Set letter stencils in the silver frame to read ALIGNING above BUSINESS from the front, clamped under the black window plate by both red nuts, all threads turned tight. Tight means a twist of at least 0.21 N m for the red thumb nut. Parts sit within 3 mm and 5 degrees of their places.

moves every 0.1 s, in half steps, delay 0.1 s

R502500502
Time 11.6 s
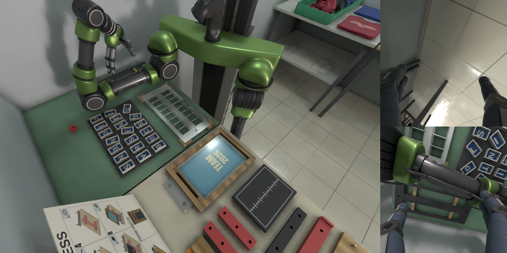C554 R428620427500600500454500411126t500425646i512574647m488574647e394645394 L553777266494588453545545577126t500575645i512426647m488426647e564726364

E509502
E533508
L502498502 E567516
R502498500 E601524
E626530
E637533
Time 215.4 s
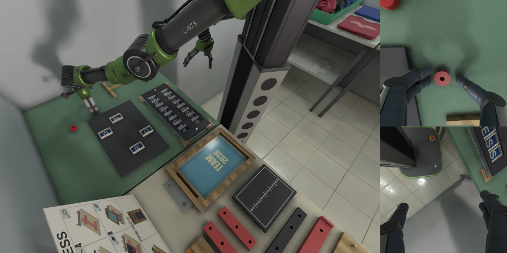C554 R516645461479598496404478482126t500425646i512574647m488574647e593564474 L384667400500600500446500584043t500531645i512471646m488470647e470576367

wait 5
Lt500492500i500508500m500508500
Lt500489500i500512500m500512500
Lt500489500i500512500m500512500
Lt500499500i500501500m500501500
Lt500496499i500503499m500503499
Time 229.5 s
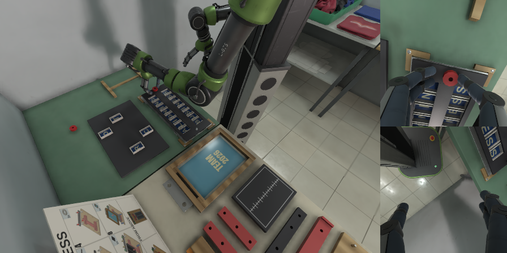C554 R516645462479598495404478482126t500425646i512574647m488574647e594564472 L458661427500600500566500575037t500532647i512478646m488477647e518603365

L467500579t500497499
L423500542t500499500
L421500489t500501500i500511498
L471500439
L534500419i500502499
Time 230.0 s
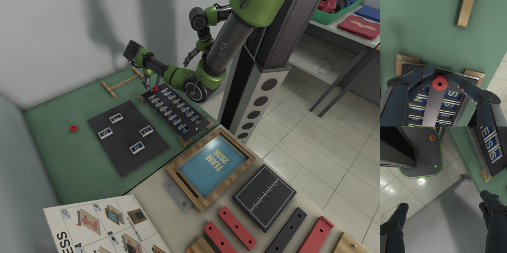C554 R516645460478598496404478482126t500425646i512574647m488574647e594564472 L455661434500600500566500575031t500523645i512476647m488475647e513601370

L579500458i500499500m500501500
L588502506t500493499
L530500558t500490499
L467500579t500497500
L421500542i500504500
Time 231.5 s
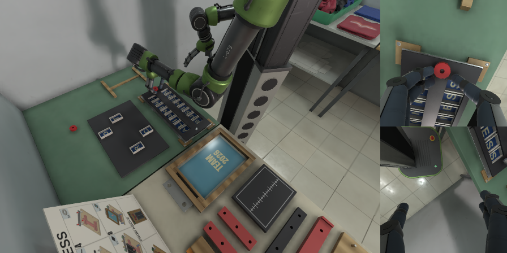C554 R516645460478598496404478482126t500425646i512574647m488574647e594564472 L460661430499600500566500575030t500523645i512476647m488478646e518603366

hold
hold
hold
hold
L500488500t500504500i500495500m500495500
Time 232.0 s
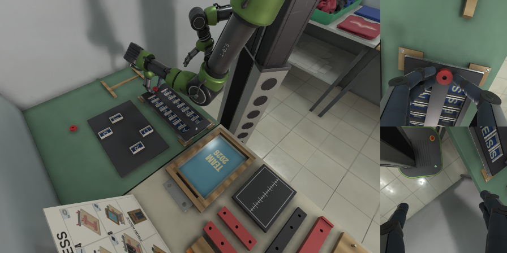C554 R516645461478598496404478482126t500425646i512574647m488574647e594564472 L458661430500600500566500575030t500524645i512477647m488478646e517602367

L500478500t500508500i500493500m500493500
L493464495500494500500t500506500
L483460485500486500500
L458468466500470500500
L432482449500454500500
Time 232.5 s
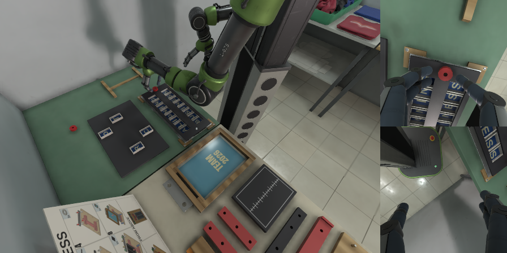C554 R516645461478598496404478482126t500425646i512574647m488574647e594564472 L457657430500600500564500577043t500531645i512471647m488471646e517602366

L400492426500432500500
L377498410500416500500
L361498396500404500500
L354500391500400500500
L350500388500396502500
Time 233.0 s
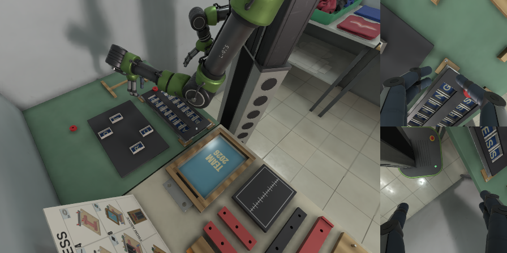C554 R516645461478598496404478482126t500425646i512574647m488574647e594564472 L435655414501600500516500599044t500531645i512471647m488471646e510601362

L348500388500396502500
L348498388498396502500
L348498388498396502500
L348498388498396502500
L350500388499396504500
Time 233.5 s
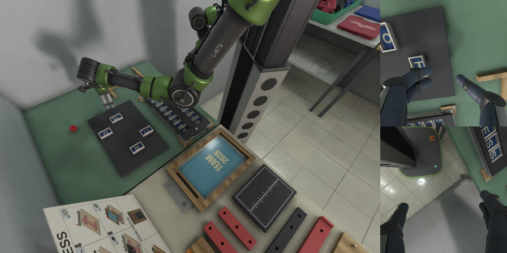C554 R516645461478598496404478482126t500425646i512574647m488574647e594564472 L404655391502600500446501584044t500531645i512471647m488471646e495596359

L355502393499400504500
L366506401497408504500
L389518418497424504500
L414532437497440504500
L446538461497462504500
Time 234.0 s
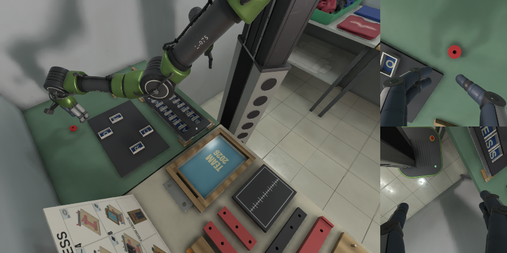C554 R516645461479598496404478482126t500425646i512574647m488574647e594564472 L378656372501600500408501539044t500531645i512471647m488471646e479585357

L472536478498478502500
hold
L498510498500496502500
hold
L502500500
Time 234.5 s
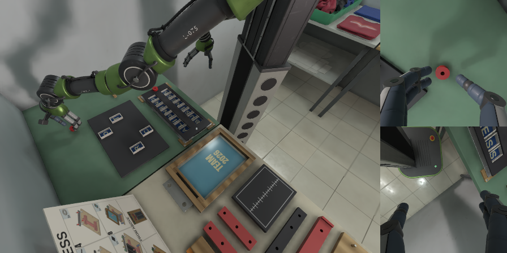C554 R516645461479598496404478482126t500425646i512574647m488574647e594564472 L371662367500600500402500521044t500531645i512470647m488471646e469577357

hold
hold
L502512498
L503522496
L503526496
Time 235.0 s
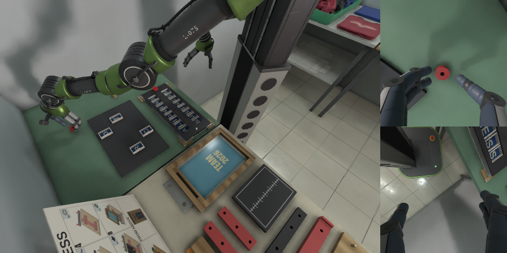C554 R516645461479598496404478482126t500425646i512574647m488574647e594564472 L371664367500600500402500521044t500531645i512470647m488471646e469576357

L502520498
L502512498
hold
hold
hold
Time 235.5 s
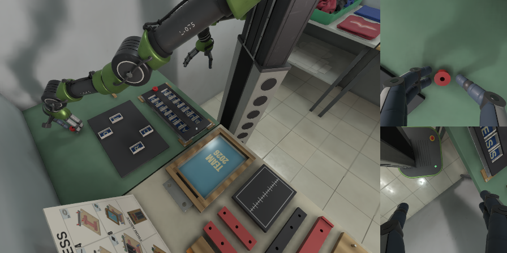C554 R516645461479598496404478482126t500425646i512574647m488574647e594564472 L371667367500600500402500521044t500531645i512471647m488471646e466573357

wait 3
L502498500
hold
hold
Lt500492500i500508500m500508500
Lt500488500i500512500m500512500
Lt500488500i500512500m500512500
Lt500499500i500501500m500501500
L502498500t500496499i500503499m500503499
Lt500491496i500507497m500507497
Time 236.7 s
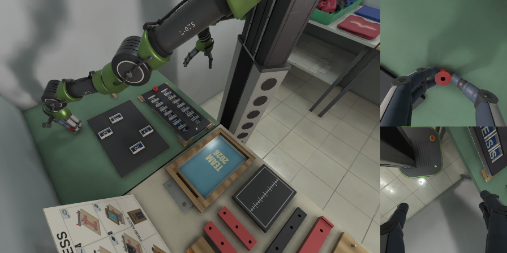C554 R516645461479598496404478482126t500425646i512574647m488574647e594564472 L371667367500600500402500521024t500521646i512481647m488480647e466573357

Lt500486495i500510497m500511497
Lt500489496
L502492500t500492498i500508498m500508498
L502484500t500494498i500507498m500506498
L502472498
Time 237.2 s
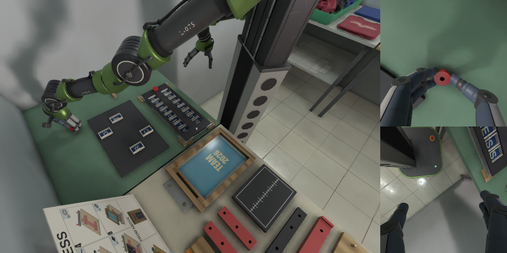C554 R516645461479598496404478482126t500425646i512574647m488574647e594564472 L371667367500600500402500521020t500519644i512482646m488482646e466573357

L504462499i500506498
L502456498
L504460499
L502468500
hold
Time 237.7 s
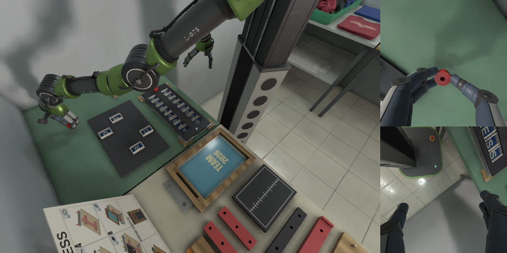C554 R516645461479598496404478482126t500425646i512574647m488574647e594564472 L371660367500600500402500521020t500519644i512482646m488482646e471578357

hold
hold
hold
B497503500
B489512500
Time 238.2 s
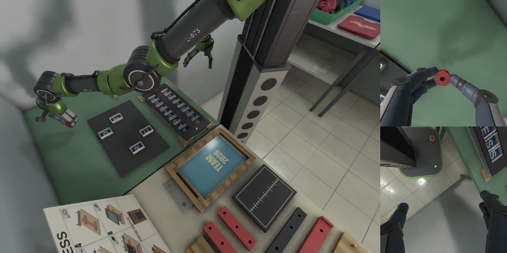C554 R516645461479598496404478482126t500425646i512574647m488574647e594564471 L371658367500600500402500521019t500519644i512482646m488483646e472579357

B478523501
B468534501
B462539502
B462539501
Li500507497m500503499 B468533501
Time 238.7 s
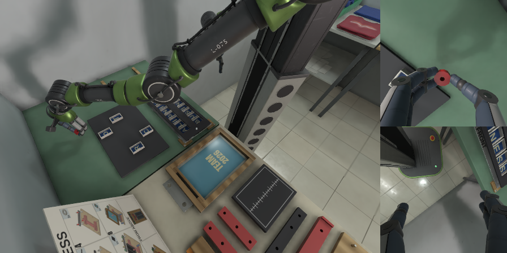C554 R535644447478598496404478481126t500425646i512574647m488574647e612563459 L391658352500600500402500521019t500518644i512482646m488483646e491580343

B478523501
B490510501
hold
hold
hold
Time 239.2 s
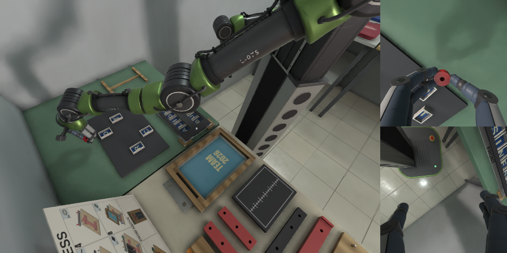C554 R540645443479598496404478481126t500425646i512574647m488574647e619564454 L396658348500600500402500521019t500518644i512482646m488484645e497579339

hold
hold
hold
hold
hold
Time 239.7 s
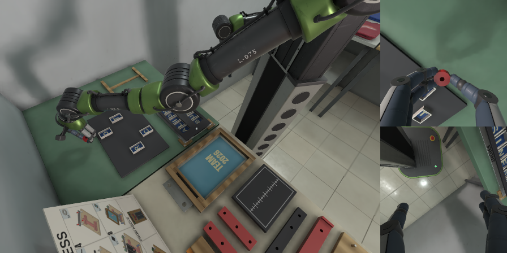C554 R541645442478598496404478481126t500425646i512574647m488574647e619564454 L397658348500600500402500521019t500518644i512481646m488484645e497579339

hold
hold
hold
hold
L514496501500502500500
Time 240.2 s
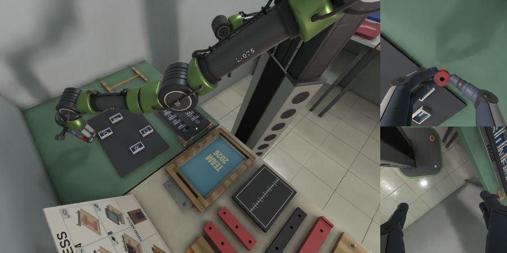C554 R541645443479598496404478481126t500425646i512574647m488574647e619564454 L397658348500600500402500521019t500518644i512481646m488484645e497579339

L528496503500504500500
L553496508500506500500
L583494514500510500500
L619492519500514500500
L646490522500518500500t500493498i500509497
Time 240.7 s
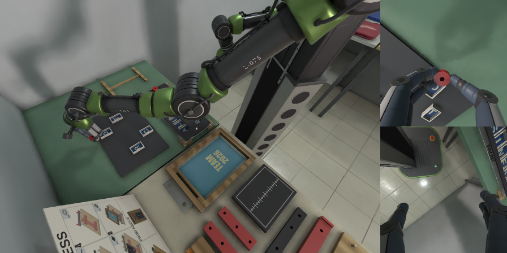C554 R541645443479598496404478481126t500425646i512574647m488574647e619564454 L405657349500600500403500525019t500518644i512481646m488484645e505586339

L668488527500522500500t500491498i500510497m500504499
L680488529500524498500t500490497i500511497m500505499
L684488530500524498500
L684488530500524498500i500513496m500505499
L684486530500524498500
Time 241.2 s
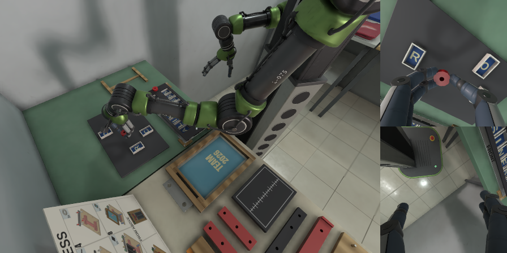C554 R541645443479598496404478481126t500425646i512574647m488574647e619564454 L439655355499600500408499539018t500517644i512481646m488484646e538602337

L684486530500524498500
L686486530500524498500
L686486530500524498500
L684488530500524498500
L680488529500524498500
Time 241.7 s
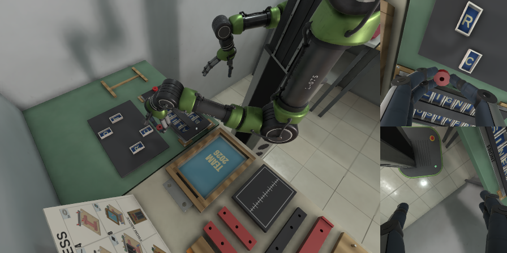C554 R541645443479598496404478481126t500425646i512574647m488574647e618564454 L476652361499600499416499554017t500517644i512482646m488485646e572605332

L668490527500522498500
L652490524502520498500
L622492520502516498500
R498500500 L593494514500512498500
L557496509500508498500
